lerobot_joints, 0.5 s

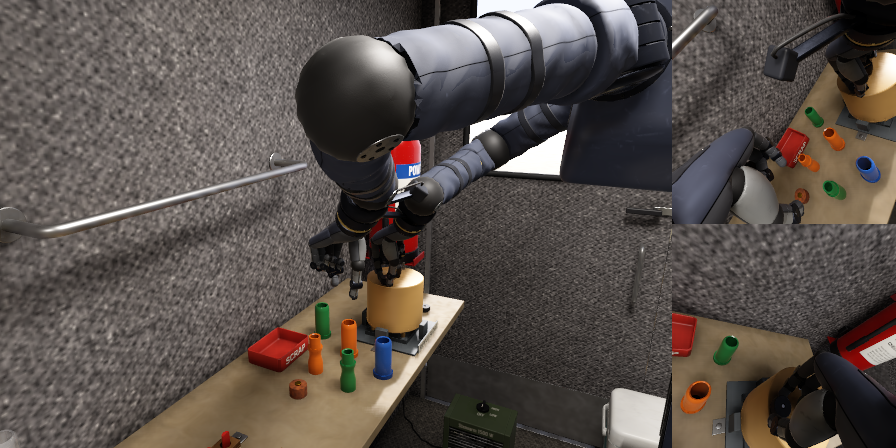R joints 56 9 -96 94 23 -99 117, 460 17 913, 0 1 -100, 88 -47 -1, 10, tips 16 29 124, 15 64 125, 7 43 64, -10 41 57, -21 40 52. L joints 70 69 -105 127 27 -44 62, 423 223 977, 0 0 -100, -92 39 0, 29, tips 15 -17 124, 15 -77 125, 6 -44 74, -10 -40 66, -21 -39 60. Torso joints 846. Base. Camera -20 852 1305, 57 -78 -27, -81 -58 -2
{"right_j1.pos": 56.2, "right_j2.pos": 8.6, "right_j3.pos": -96.2, "right_j4.pos": 93.9, "right_j5.pos": 22.9, "right_j6.pos": -99.3, "right_j7.pos": 117.4, "right_grip.pos": 11, "right_thumb_x.pos": 15.6, "right_thumb_y.pos": 28.5, "right_thumb_z.pos": 124.1, "right_index_x.pos": 15.4, "right_index_y.pos": 64.2, "right_index_z.pos": 124.8, "right_middle_x.pos": 6.8, "right_middle_y.pos": 43.4, "right_middle_z.pos": 64.3, "right_ring_x.pos": -10.0, "right_ring_y.pos": 40.8, "right_ring_z.pos": 57.2, "right_little_x.pos": -21.2, "right_little_y.pos": 40.0, "right_little_z.pos": 52.2, "left_j1.pos": 69.9, "left_j2.pos": 69.3, "left_j3.pos": -105.3, "left_j4.pos": 127.5, "left_j5.pos": 27.2, "left_j6.pos": -44.5, "left_j7.pos": 61.7, "left_grip.pos": 30, "left_thumb_x.pos": 14.8, "left_thumb_y.pos": -16.6, "left_thumb_z.pos": 124.1, "left_index_x.pos": 14.7, "left_index_y.pos": -76.8, "left_index_z.pos": 125.3, "left_middle_x.pos": 6.1, "left_middle_y.pos": -43.5, "left_middle_z.pos": 74.2, "left_ring_x.pos": -9.9, "left_ring_y.pos": -40.1, "left_ring_z.pos": 66.1, "left_little_x.pos": -21.2, "left_little_y.pos": -38.8, "left_little_z.pos": 59.8, "t1.pos": 846.3, "forward.pos": 0.0, "left.pos": 0.0, "turn_left.pos": 0.0}

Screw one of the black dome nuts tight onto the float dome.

{"right_j1.pos": 52.7, "right_j2.pos": -1.2, "right_j3.pos": -88.0, "right_j4.pos": 78.2, "right_j5.pos": 30.4, "right_j6.pos": -114.8, "right_j7.pos": 141.0, "right_grip.pos": 12, "right_thumb_x.pos": 15.5, "right_thumb_y.pos": 27.1, "right_thumb_z.pos": 124.2, "right_index_x.pos": 15.4, "right_index_y.pos": 65.4, "right_index_z.pos": 124.3, "right_middle_x.pos": 6.7, "right_middle_y.pos": 43.4, "right_middle_z.pos": 64.1, "right_ring_x.pos": -9.9, "right_ring_y.pos": 40.4, "right_ring_z.pos": 56.7, "right_little_x.pos": -20.6, "right_little_y.pos": 39.8, "right_little_z.pos": 52.1, "left_j1.pos": 69.8, "left_j2.pos": 69.3, "left_j3.pos": -105.3, "left_j4.pos": 127.6, "left_j5.pos": 27.0, "left_j6.pos": -44.6, "left_j7.pos": 61.8, "left_grip.pos": 30, "left_thumb_x.pos": 14.8, "left_thumb_y.pos": -16.6, "left_thumb_z.pos": 124.1, "left_index_x.pos": 14.6, "left_index_y.pos": -76.7, "left_index_z.pos": 125.3, "left_middle_x.pos": 6.5, "left_middle_y.pos": -43.2, "left_middle_z.pos": 74.5, "left_ring_x.pos": -9.9, "left_ring_y.pos": -40.1, "left_ring_z.pos": 65.8, "left_little_x.pos": -20.9, "left_little_y.pos": -38.8, "left_little_z.pos": 59.9, "t1.pos": 846.8, "forward.pos": -0.1, "left.pos": 0.0, "turn_left.pos": 0.0}
